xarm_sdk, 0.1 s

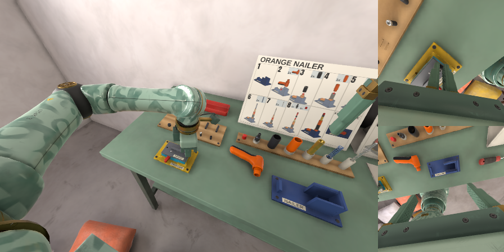R 469 -199 279, -1 -1 -100, 0 -100 1, 110. L 466 154 48, 0 1 -100, -89 -46 -1, 8. Base. Head 24 43. Camera 200 33 449, 67 29 -69, 40 -92 0
right.set_servo_cartesian([469.3, -199.5, 279.4, 179.7, 0.4, 0.0])
right.set_gripper_position(850)
left.set_servo_cartesian([466.1, 153.9, 47.7, -179.6, 0.2, -62.8])
left.set_gripper_position(63)
base.move(0.0, 0.0, 0.0)
head.move(23.6, 43.3)

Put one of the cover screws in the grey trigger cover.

right.set_servo_cartesian([469.2, -199.5, 279.4, 179.7, 0.4, 0.0])
left.set_servo_cartesian([463.3, 153.0, 47.2, -180.2, 0.1, -89.3])
left.set_gripper_position(47)
base.move(-0.2, 0.2, 0.0)
